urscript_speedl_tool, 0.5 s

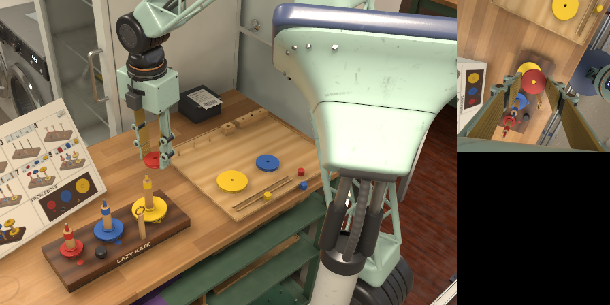R -157 778 978, 1 100 2, 82 0 -57, 54. Base. Camera 1012, 2 62 79, 100 -4 0

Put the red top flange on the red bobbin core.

speedl(in_tool([-0.227, -0.069, -0.010, 0.00, 0.00, 0.00]), a=5)
rq_move(191)
set_base([0.000, 0.000, 0.000])
